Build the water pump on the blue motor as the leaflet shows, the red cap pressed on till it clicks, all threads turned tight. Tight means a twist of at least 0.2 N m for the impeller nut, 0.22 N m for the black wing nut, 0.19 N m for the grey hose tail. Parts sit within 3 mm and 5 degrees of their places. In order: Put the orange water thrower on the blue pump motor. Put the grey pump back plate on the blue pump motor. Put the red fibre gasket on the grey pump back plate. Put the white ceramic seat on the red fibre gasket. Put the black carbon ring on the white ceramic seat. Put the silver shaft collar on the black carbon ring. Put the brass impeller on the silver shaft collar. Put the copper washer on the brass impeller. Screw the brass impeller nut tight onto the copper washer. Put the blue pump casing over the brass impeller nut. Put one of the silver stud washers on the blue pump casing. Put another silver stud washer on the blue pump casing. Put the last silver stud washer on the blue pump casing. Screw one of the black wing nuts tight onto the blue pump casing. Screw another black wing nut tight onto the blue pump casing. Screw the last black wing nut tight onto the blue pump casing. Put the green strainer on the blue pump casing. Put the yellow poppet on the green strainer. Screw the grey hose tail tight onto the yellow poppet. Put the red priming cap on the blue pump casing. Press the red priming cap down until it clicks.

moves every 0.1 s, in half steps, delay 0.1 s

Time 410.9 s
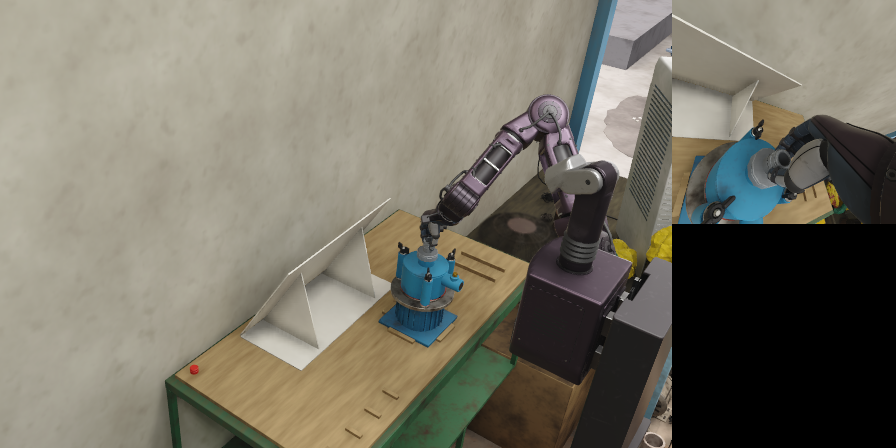C534 R568748606500600500464500593016t514524605i519555605m505551604r491536547l482535543e623667613

R496500497500378500500t499497500i500503500m500504500e615614593
R496500497500382500500e606624577
R498500498500384500500i500501500
R499500496500392500500i500499500
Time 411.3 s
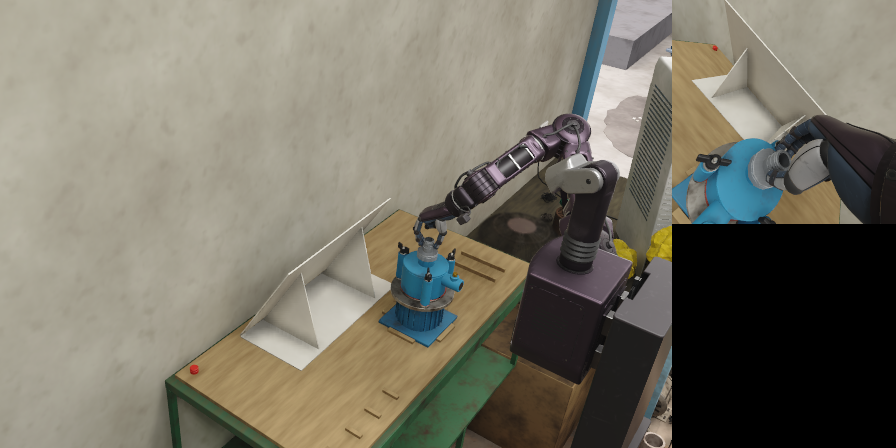C534 R567747607501600500407501536022t514521605i519558606m505555604r491536547l482535543e644686629

R497498495500394502500m500501501r500500501l500500501e533558518
R497498495500396502500t499500500i501500500m501502501l500499503
R500500500500396500500r500497503
R498500498500394500500
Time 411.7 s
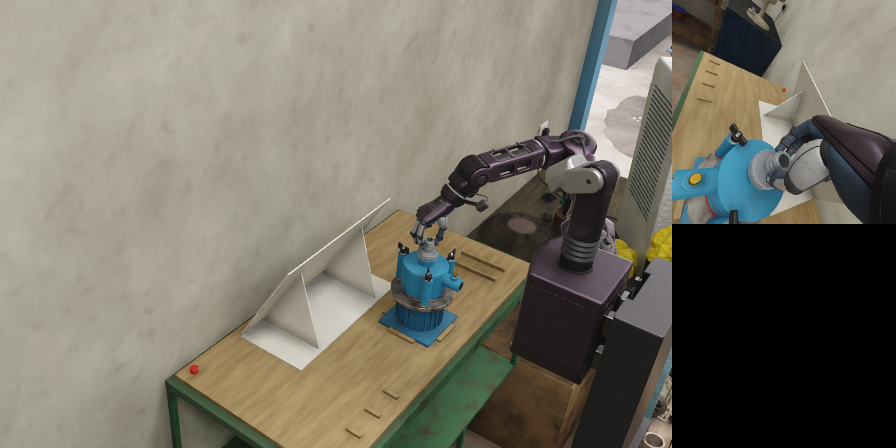C534 R567747606500600500406500466023t513521605i519557606m505556605r491536548l482534545e652698633

R499500496500386500500r500498503l500500501
R499500494500382500500t500502500i500498500r500500505l501499504
R499500494498378500500t500507498i500496499m500497499r500501504e413514500
R499500494498406500500t500503500i500497500m500497500r500501503e426490492
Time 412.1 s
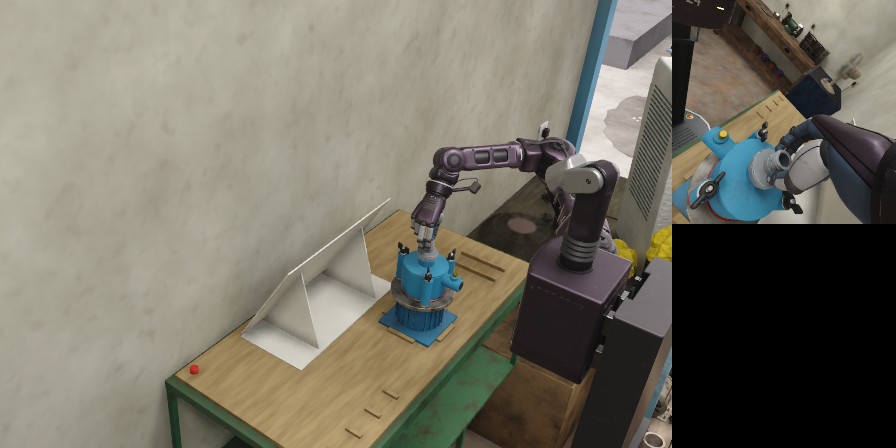C534 R567747606501600501457501410022t513522605i520556606m505557605r492533553l482533548e642704635

R499498496500488500500t500507498i500497499m500497499e491478494
R500498498502570500500t500513496i499495498m500496498r500500498l500500498
R504498499502612500500t501518495i499493498m499494498e590480499
R505498497502620502500t502516495l501500498
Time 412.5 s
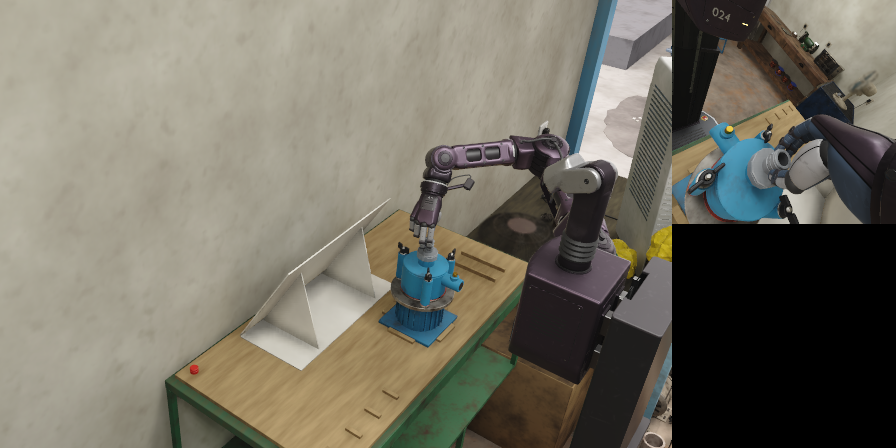C534 R567748606501600500454500411016t511525604i520554605m505553604r492534554l482533548e638702635

R501498496502614500500t505514496i499492498m500494498r500500498l501501498
R499498496500606500500i498491497m500493497r500500498e546456482
R499498496500598500500t506515495r500500498l500500498
R501498494502594500500r500500498l500500498e508472489
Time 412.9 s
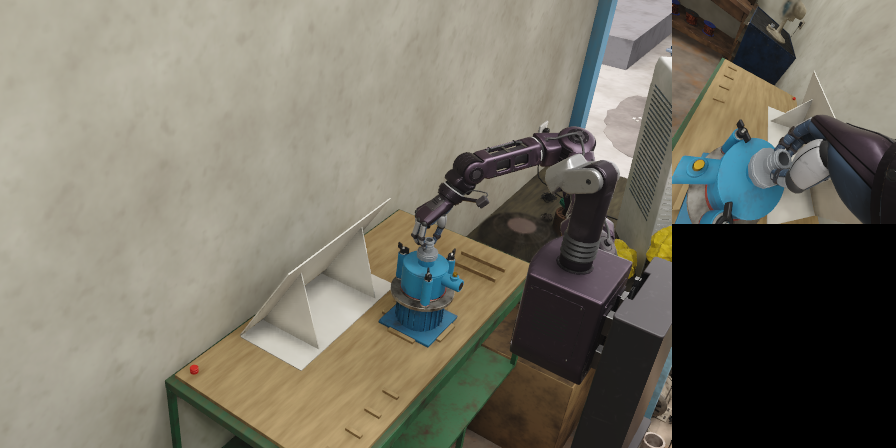C534 R567748607501600500405501468015t511526604i520554605m505553604r492533551l483534546e651695633

R501500496502596500500e487500502
R498500498502608500500t506515495m500494498r500500498l500501498
R498498498502616500500
R499498496504620501500e406432468
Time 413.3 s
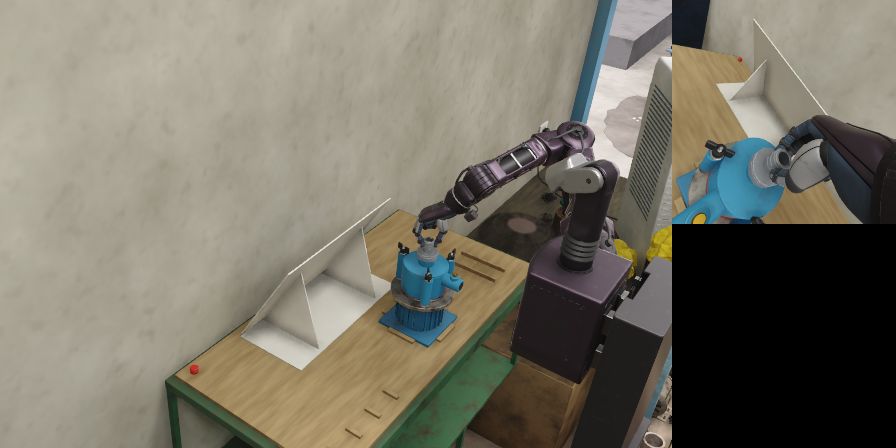C534 R568748607501600499407501535015t512526604i520554605m505553604r492533549l482534544e649691632

R499500496504622501500r500501499l500501499e390398435
R498498498504622499500e383376399
R498498498502596498500t503510497i499494499m500496499e410394396
R498498500502512500500t501503500i500499500m500499500r500499500l500499500e485450452
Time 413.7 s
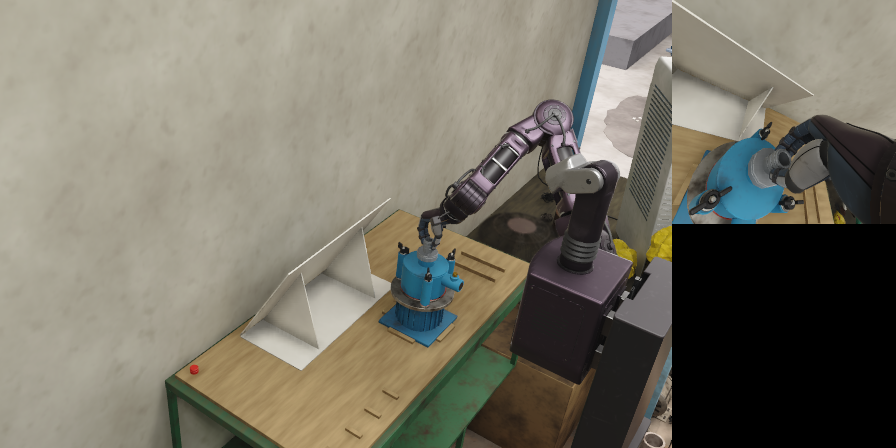C534 R568748606500600499462501592015t512525604i519554605m505552604r492534548l482535543e629674620

R498498502500432500500t500499500i500502500m500501500r500499501e563522534
R500500500500388500500t501498500i500503500m500502500e607588591
R498500500500378500500e614626597
R498500500502380500500
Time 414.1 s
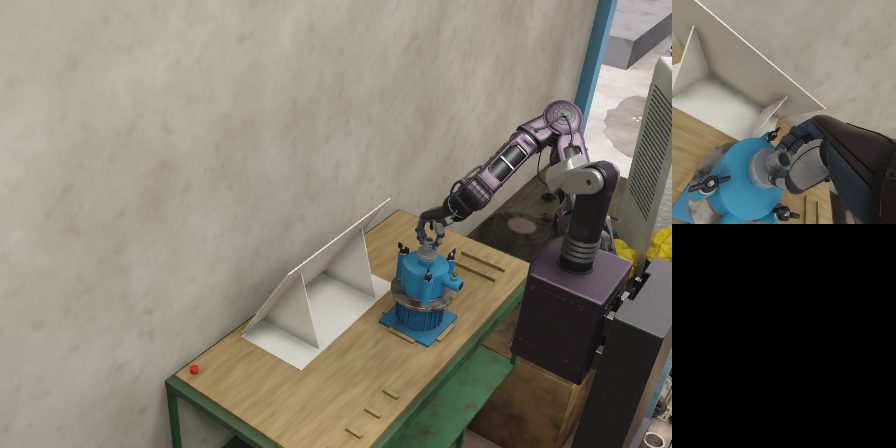C534 R568748606501600499426501567020t512523604i520557605m505555605r492533549l482534543e635675622

R496500497502386500500i500498500
R497498493500392500500t500499500l500500501
R497498495500398502500i500499500e528564522
R496498497500396502500e507578526
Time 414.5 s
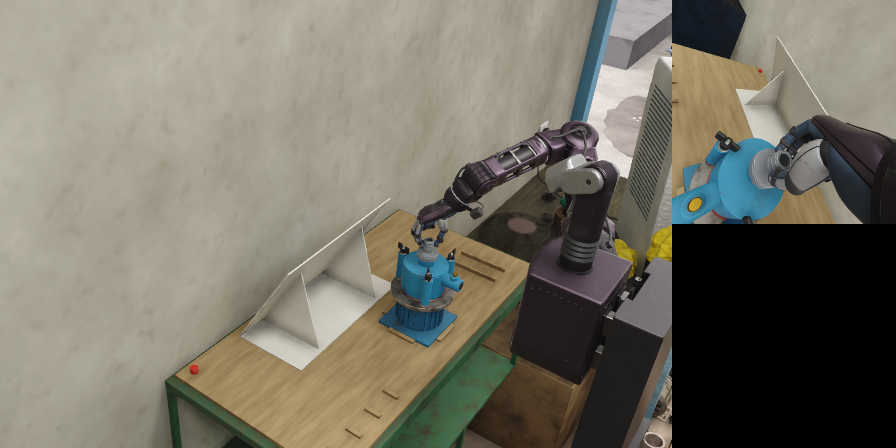C534 R567748606501600500400501497021t512522604i519556605m505555605r492533549l481534543e651691631

R500500500500392500500e483574523
R498500498500388500500
R499500496500380500500m500501500r500500501l501500501e439524509
R499500494500380500500t501502500r500501507l501499506
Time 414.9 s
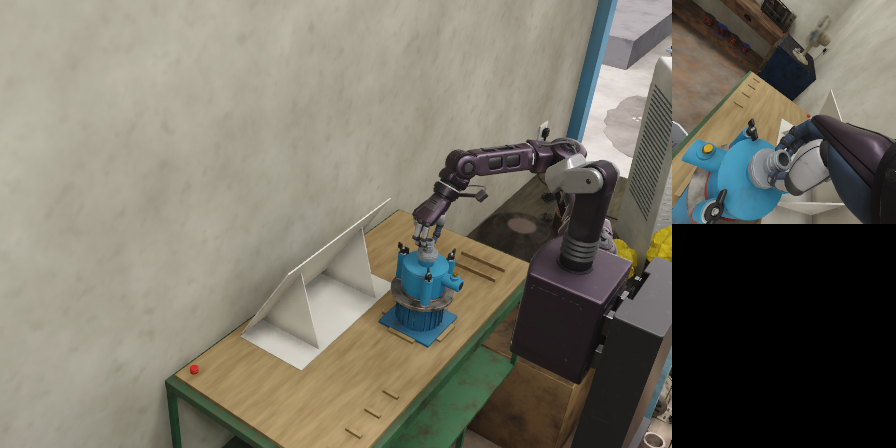C534 R567748606500600501429501430022t512521604i520557605m505555605r492533549l481534544e648704635

R499500494498378500500t501507499i500497500m500498500r500501505l501499505e410492493
R499500496498426500500t502513497i500494499m500495499r500501501l500500501e443480491
R498498498500516500500t502516495i499493498m500493498r500500498l500500498e517472495
R501498496504590501500t500516495i499493498r500500498
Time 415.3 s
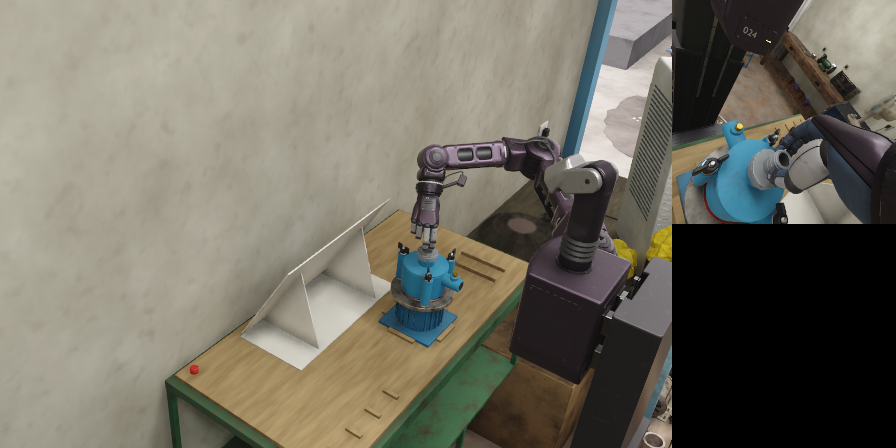C534 R567748606501600499483499402017t514524604i520555605m505553604r492534553l482533548e633704635

R505498497504618501500t499516495i499491497m500495498r500500498l501500498
R501498496502616502500t502515495r500500498e577476492
R498498498500610502500m500493498r500500498l500501498
R498498498500602502500t505515496i498493498r500500498e540454481
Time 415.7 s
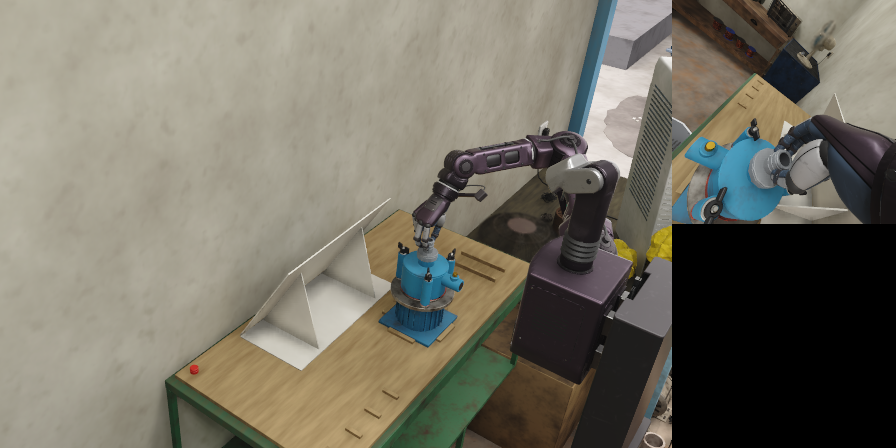C534 R567748606501600501419501441015t510526604i520554605m505553604r492534551l483533545e647699634

R499498496500598500500t505515495r500500498l500500498e521464486
R501500496500594500500e501490496
R498500498500600500500t505511497i499494499m500496498r499501498l500501499e479504504
R500500498500610500500t505513496i499494498m500495498
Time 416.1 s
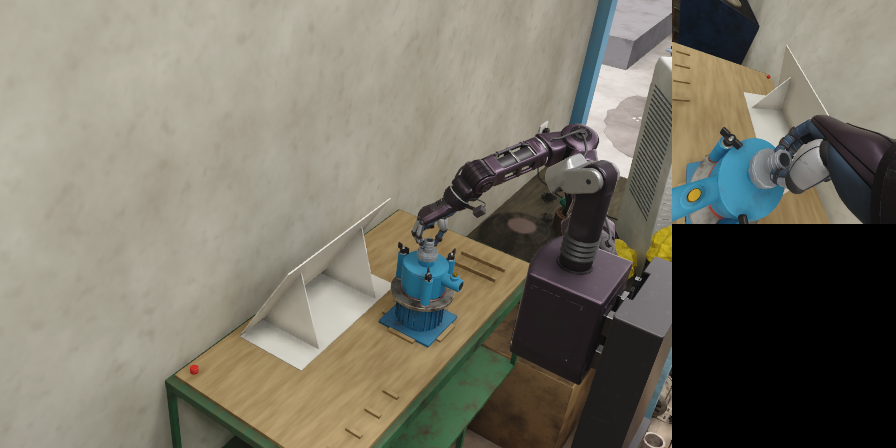C534 R567748606500600500400500503015t511526604i520554605m505553605r492534548l482534543e652693632

R498500498500620500500t505514496i499492498m499494498e422454483
R498500498502622500500t504515495i499491497m499493497r500501499e400414457
R498500498502624498500e386384424
R500500498502624498500m500494498r500501500e382374390
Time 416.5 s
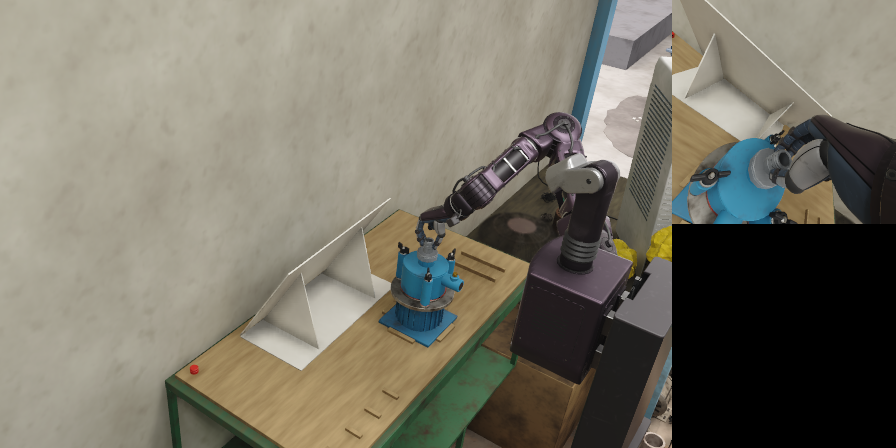C534 R568748606500600499433500574015t512525604i520554605m505552604r491535547l482535543e638685629

R500498500502598498500e411406400
R500498500502554500500
hold
R502498502500504500500t506516495
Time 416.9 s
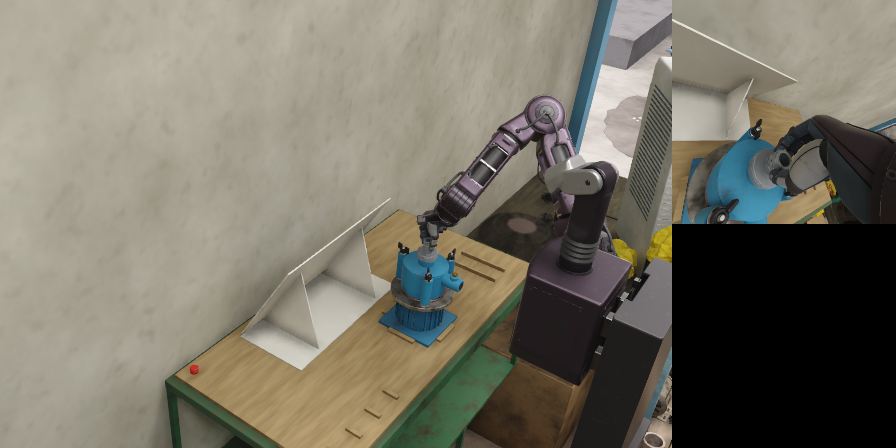C534 R567748606499600500481500598015t511525604i520554605m505553605r491536547l482535543e621667612

R500498500
R498500498500500500500
hold
hold
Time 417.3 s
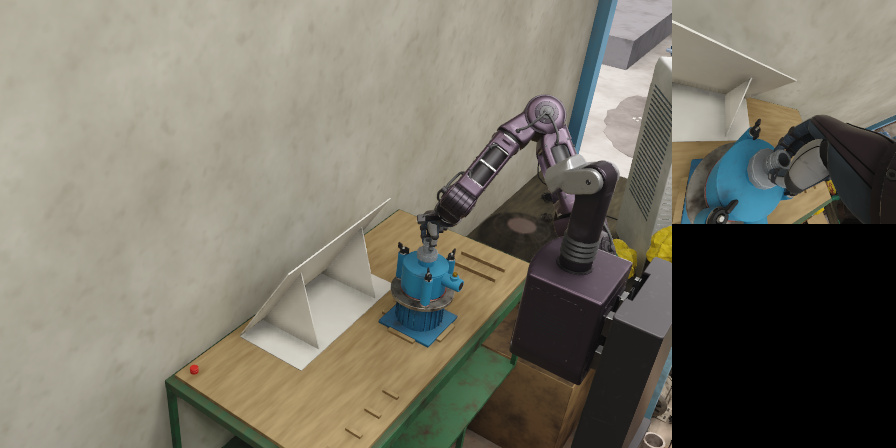C534 R568748606499600500481500598015t513525604i520553605m505551604r491536547l482535543e621667611

hold
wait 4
R498500498500492500500i498493498m500496498
R498498500500456498500t502508498i499497499m500498499
R498498500500412498500t500499500i501500500m500501500
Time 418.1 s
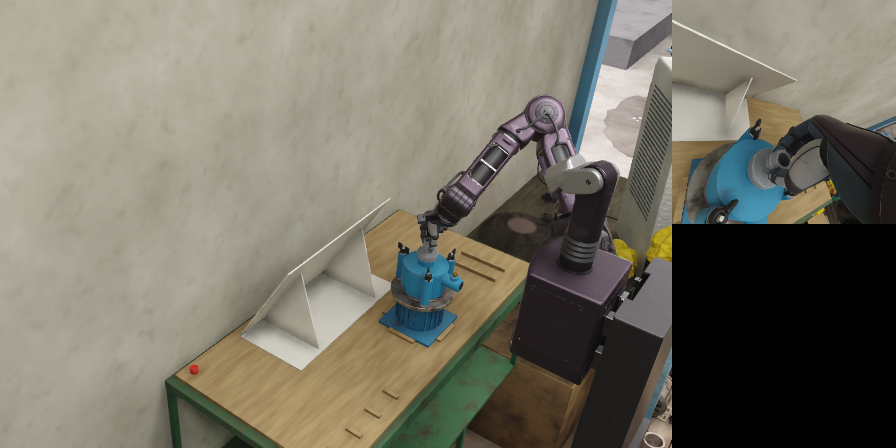C534 R568748606499600500480500598015t513525604i520554605m505552604r491536547l482535543e622667612

R498498500500384500500t499497500i501502500m500502500e607570579
R496500497500378500500i500502500m500503500e616614595
R498500498500382500500e607626579
R498500498500386500500
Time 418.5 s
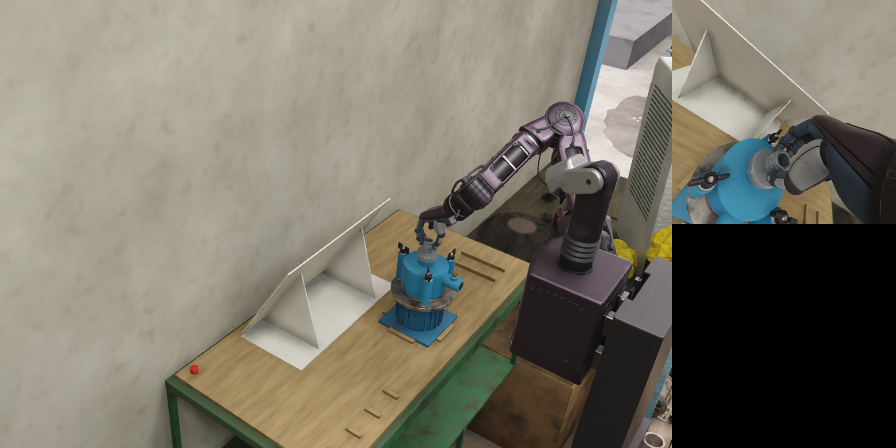C534 R567748606500600500422501562021t513522604i521556605m505554605r491536547l482535543e640680626

R499500496500390500500m500502500r500500501l500500501
R497498495500396502500m500502501r500499504l500499503e534552516
R496498497500396502500r500500503e510570522
R498500498500394500500r500500503l500500502e485576524
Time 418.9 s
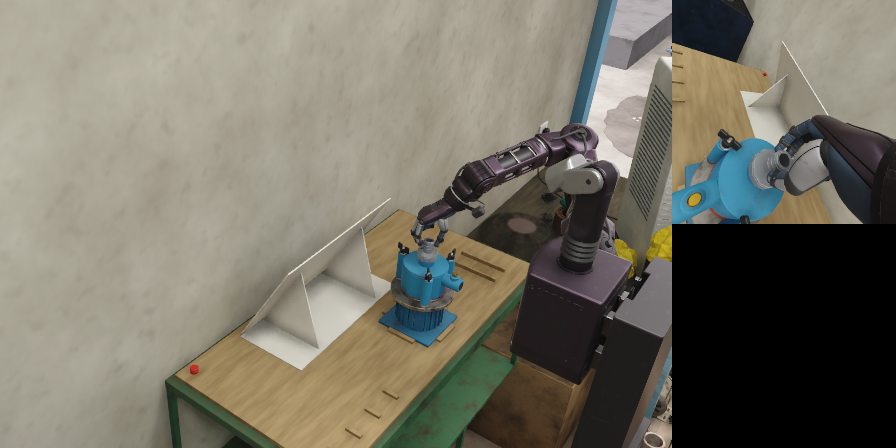C534 R567748606501600500400501491022t513522604i520557605m505556605r492535549l482535544e652694632

R500502498500388500500l500500501
R499502496500382500500m500501500r500500502l500500501e441528509
R497500493500380502500t500505500i500495500m501495500r500499504l501499504
R499498494500378500500e411496496
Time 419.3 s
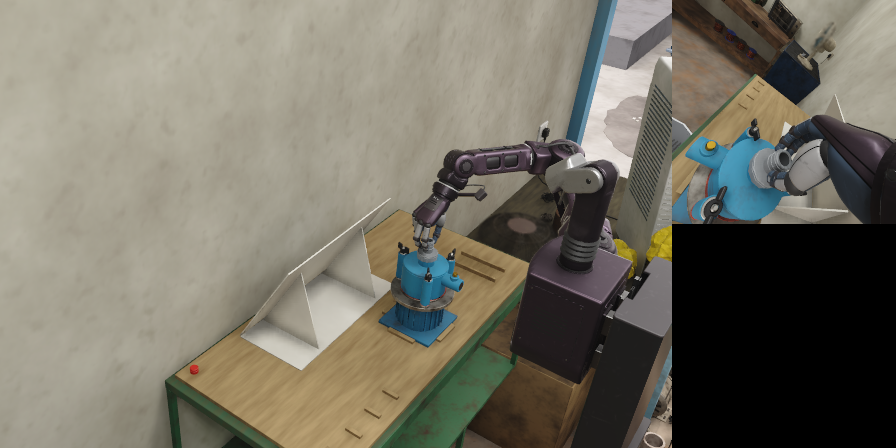C534 R567748607501600500433501426023t513521604i520557605m505557605r492535552l481534547e645705636

R499498496500412500500t500500501i500498500m500498500e433474489
R499498496500496500500t500505499i499498499m500499499
R502500498502576500500t500512496i498495498m500497498r500500498l500500498
R506500499502614500500t500511497i499497499
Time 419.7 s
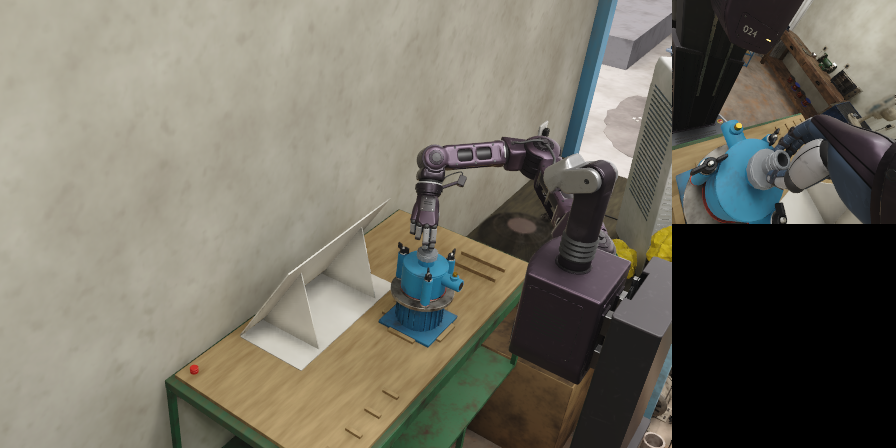C534 R566748606501600500479500402019t513522605i520554605m505553605r492534555l482533550e634703635

R504498499500620500500t502510497i499496499r500500498e583476493
R501498496500612502500t505509497i499494498m499495498r500500498l501500498
R499498496502606502500t506510497i499493498m499494497r500500498
R501498496502600502500t506512496m499494497r500500498l501500498
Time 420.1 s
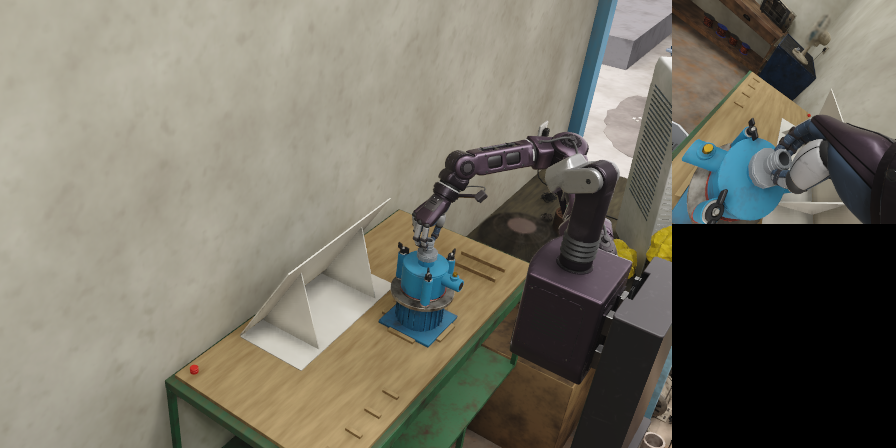C534 R567748607501600500416501445016t510526604i520555605m505553605r492534553l482533548e649699634

R501498496500598500500t506514496i499492498r500500498l500500498e503480493
R501498496500602500500i499491498m500494498r500500498e482492499
R499498496502608500500t505514496r500500498l500500498
R499498496502614500500
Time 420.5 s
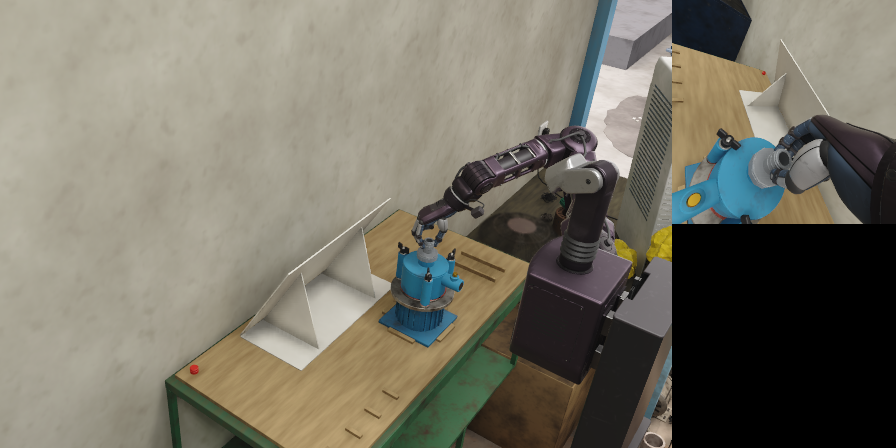C534 R568748607501600499401501510015t511526604i520554605m505552604r492534550l482533545e651695632

R499498496502618500500i498491497r500501498l500501498e405418462
R499498496502620500500e391382429
R499498496504622499500e383366395
R498498498504588499500t503509498i499495499m500497499e415398401
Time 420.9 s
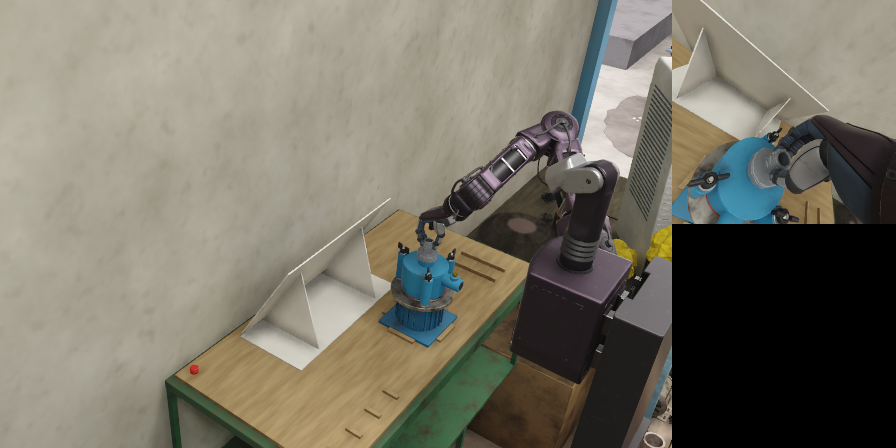C534 R568748606500600498438502578015t511525604i520554605m505552604r492535548l482534543e634680626

R498496500504504501500t501502500i500499500m500499500
R498498500500426500500t501498500i500502500m500502500r500500501l500500501
R500498500498384500500t501498500i500503500m500503500e608580583
R498500498500380500500e613620592
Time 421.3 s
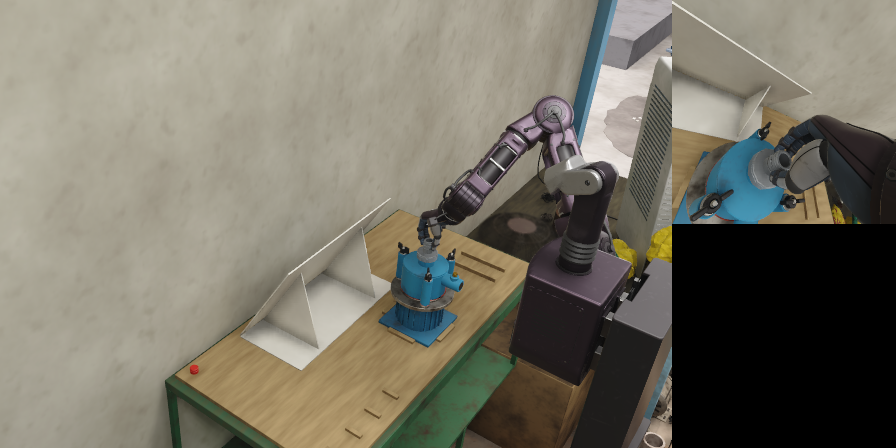C534 R567748606501600500449501586018t511523604i520555605m505553604r492535548l482534543e630670617

R498500498500382502500e605620571
R498500498500386502500l500499500
R497498495500390502500t501499500m500501500r500499502l501499502
R497498495502394502500r500499504l500499503e527558519
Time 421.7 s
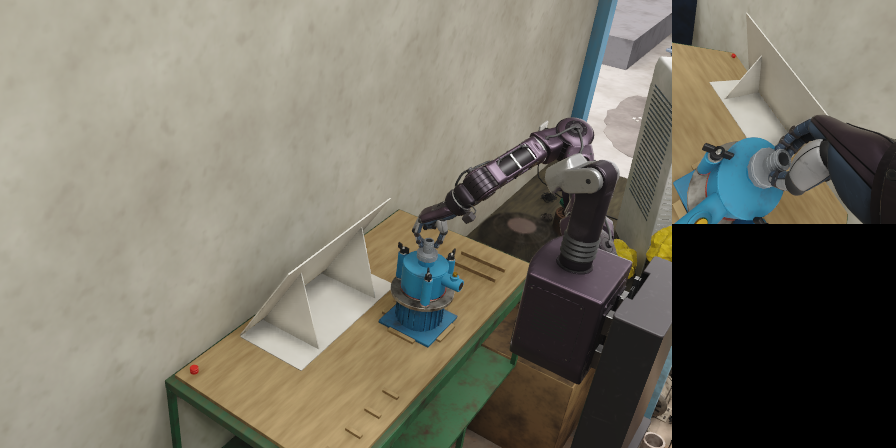C534 R568748606501600499403501522021t511523604i520557605m505555604r492535549l482534544e649690631

R496498497500396502500e502572523
R498500500500394500500
R498502498500388500500l501500501
R499500494500382500500t501501500i500499500m501500501r500500503l501500503
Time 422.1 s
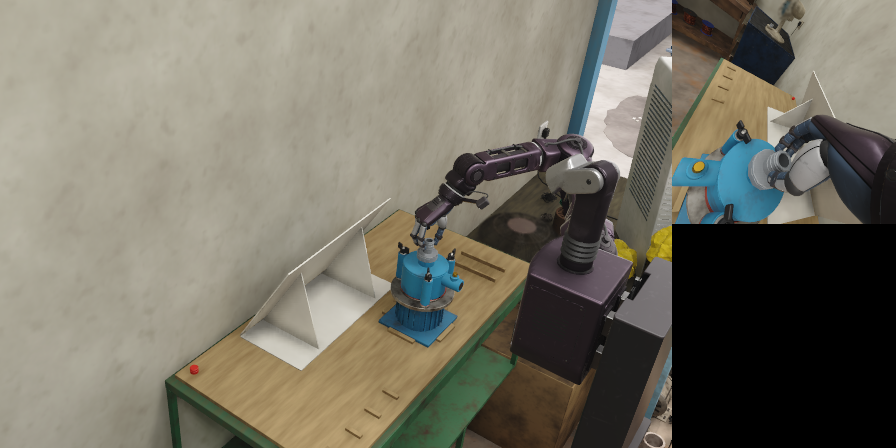C534 R567748606501600500412501452023t512521604i520557605m505556604r492534553l482533547e650702635

R499500494500378500500t501505500i500495500m501497501e420516503
R499498494500376502500m500496500l500500502e407498495
R499498496500436502500t500501500i499499500m500500499e453476491
R501500496500526500500t500507498i499497499m500498499r500500499l500500499
